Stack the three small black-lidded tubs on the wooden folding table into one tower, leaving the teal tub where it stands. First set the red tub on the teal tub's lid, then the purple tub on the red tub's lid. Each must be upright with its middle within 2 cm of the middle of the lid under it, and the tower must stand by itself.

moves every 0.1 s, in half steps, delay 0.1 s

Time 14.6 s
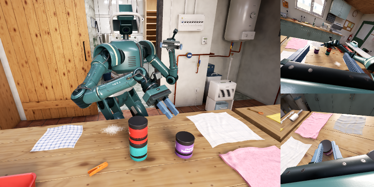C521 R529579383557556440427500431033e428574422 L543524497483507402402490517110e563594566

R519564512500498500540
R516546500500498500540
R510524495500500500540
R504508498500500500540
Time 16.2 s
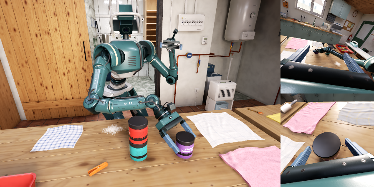C521 R542607375557556440428500431110e438586428 L543524497483507402402490517110e562594566

Re504502502
R500500500
hold
R500502500500500500460
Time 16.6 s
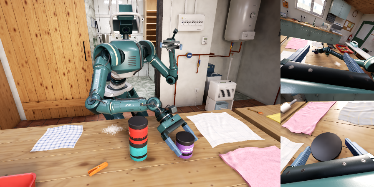C521 R543608374557556440428500431110e440587428 L543524497483507402402490517110e562594566

R500500500500500500460
R500500500500500500460
R500500500500500500460
R500500500500500500460
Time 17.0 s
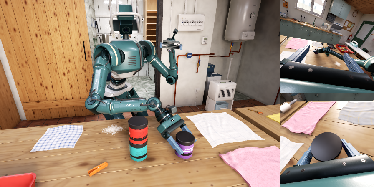C521 R543608374557556440428500431083e440587428 L543524497483507402402490517110e562594566

R500500500500500500460
R500500500500500500460
R500500500500500500490
R500496500500500500490
R498476500500500500490
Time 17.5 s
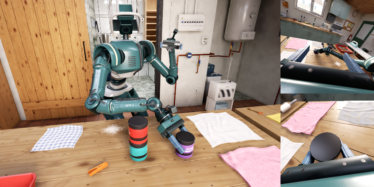C521 R543608374557556440428500431067e440587428 L543524497483507402402490517110e562594566

R494448499
R486416499
R476402498500502500500
R466398497e482464478
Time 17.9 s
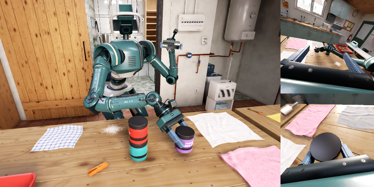C521 R542599374557556440428500431067e439583426 L543524497483507402402490517110e562594566

R460398498500502500500e478464480
R454402499
R447404497500502500500
R439412496
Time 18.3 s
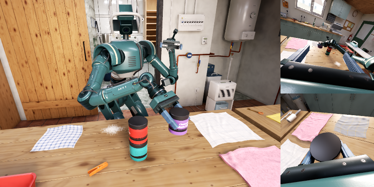C521 R534579374556557440427500432067e434575422 L543524497483507402402490517110e563594566

R431418495
R417436492500502500500
R411456491e408452509
R427480491
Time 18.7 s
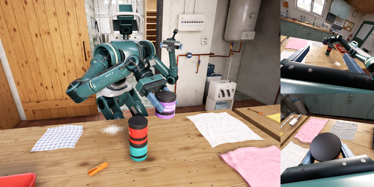C521 R519562373556557439426500432067e423565419 L543524497482507402402490517110e563594566

R447496493
R459504494e439446514
R464502498e443446516
R464502500e466498518
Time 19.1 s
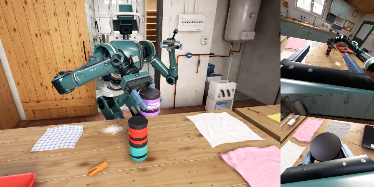C521 R507560372555557439426500433067e408555422 L543524497482507402402490517110e562594566

R462508498e480540520
R455516493e481558526
R467510495500502500500e486538520
hold
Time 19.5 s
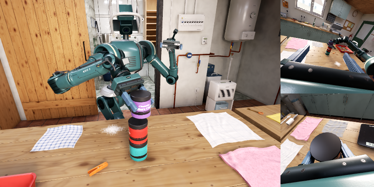C521 R499562371556557439426500432067e402559427 L543524497482507402402490517110e563594566

hold
hold
R500510500
R502520502
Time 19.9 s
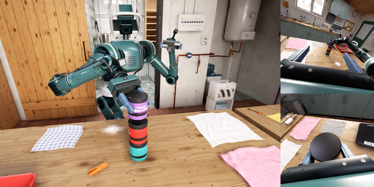C521 R497563371555557439426500433067e401561428 L543524497483507402402490517110e562594566

R502524502
R500518500
R500514500
R500510500
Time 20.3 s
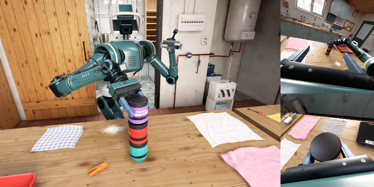C521 R498567371555557439426500433067e401564429 L543524497483507402402490517110e562594566

hold
hold
R500504500500500500540
R500504500500500500540
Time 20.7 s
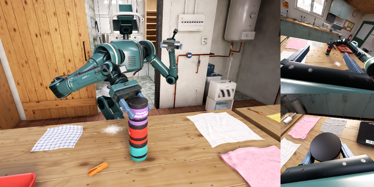C521 R498568371555556439426500433067e401564429 L543524497483507402402490517110e562594566

R500502500500500500539
hold
hold
hold
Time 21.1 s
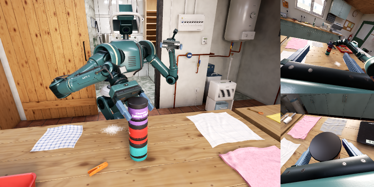C521 R498569371555556438426500433098e401565429 L543524497483507402402490517110e562594566

hold
hold
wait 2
R489488513
R477476527
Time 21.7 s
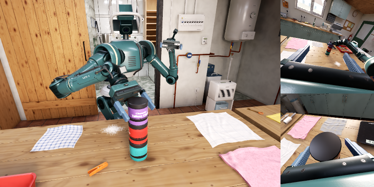C521 R498569371555556438426500433110e401565429 L543524497483507402402490517110e562594566

R464462540
R455454547
R453452551
R455454549
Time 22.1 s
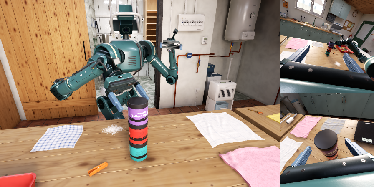C521 R491562379556556438426500433110e399569433 L543524497482507402402490517110e562594566

R464462540
R473472531502500500500
R486486518
hold
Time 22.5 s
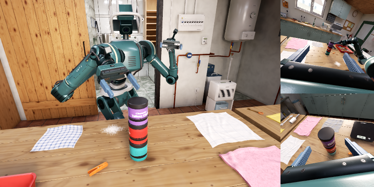C521 R483554387556556439426500433110e398573436 L543524497482507402402490517110e562594566

hold
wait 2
R500498500
hold
hold
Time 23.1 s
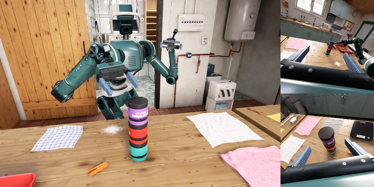C521 R482553388556556439426500433110e398573436 L543524497483507402402490517110e562594566

hold
hold
hold
hold
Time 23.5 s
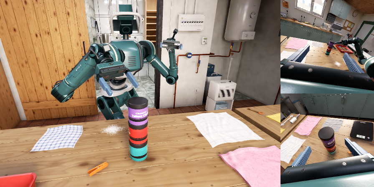C521 R482553388556556439426500433110e398573436 L543524497483507402402490517110e562594566

hold
hold
hold
hold
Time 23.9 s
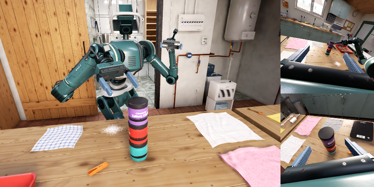C521 R482553388556556439426500433110e398573436 L543524497483507402402490517110e562594566

done
